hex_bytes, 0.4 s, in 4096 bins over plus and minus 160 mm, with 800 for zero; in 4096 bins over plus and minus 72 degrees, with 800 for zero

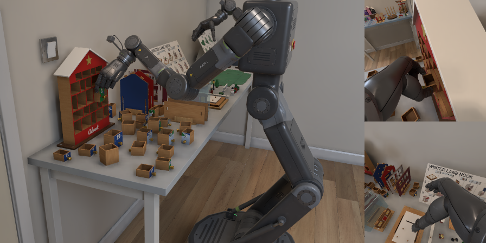R 123 250 1928, -17 86 -47, -94 0 35, 96, tips 15 -12 123, 21 106 124, 4 106 125, -13 107 122, -28 104 102. L -321 390 1382, -46 88 16, 33 1 94, 19, tips 16 -24 124, 15 -70 125, 7 -45 63, -10 -43 56, -22 -42 51. Base. Camera 587, 1 35 94, 100 -3 0

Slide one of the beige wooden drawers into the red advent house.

8008048018008008000008008008008008008008008008008008008008008008008477FF825800800800C137F786A80E7F179780E80080080080380D806800800800800800800
